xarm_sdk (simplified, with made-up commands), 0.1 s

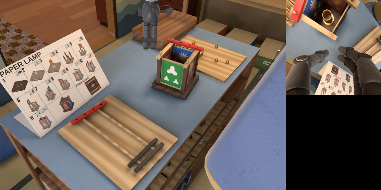R 754 -157 259, -1 2 -100, -80 60 2, 26, tips 0 -25 176, 15 24 178, -15 24 178. Base. Camera 29 404 797, 60 -43 -68, -58 -81 0
arm.set_servo_cartesian([754.3, -157.3, 258.7, 178.7, 0.6, -127.1])
arm.set_gripper_position(146)
arm.move_thumb(0.0, -24.8, 175.9)
arm.move_index(15.2, 23.5, 177.7)
arm.move_middle(-15.2, 24.2, 177.9)
base.move(0.0, 0.0, 0.0)

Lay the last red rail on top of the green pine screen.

arm.set_servo_cartesian([753.1, -103.5, 238.3, 179.1, 1.1, -120.1])
arm.set_gripper_position(150)
arm.move_thumb(0.0, -24.7, 175.6)
arm.move_index(15.2, 23.6, 177.6)
arm.move_middle(-15.2, 24.3, 177.9)
